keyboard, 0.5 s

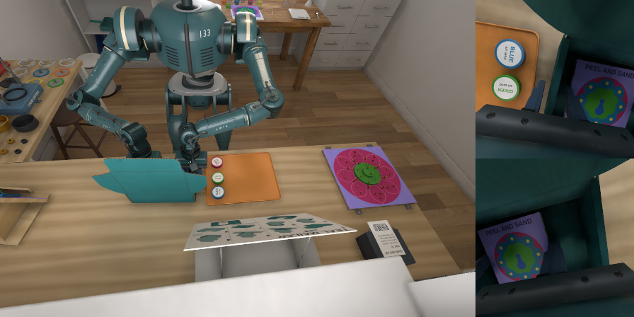R -288 727 424, 7 97 -22, -100 6 -4, 0. L -126 727 430, 2 97 -25, -100 1 -4, 35. Base. Camera 774, 5 80 59, 100 -6 0

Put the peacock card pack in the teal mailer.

R> f26 w1 L> a1 f26 z2
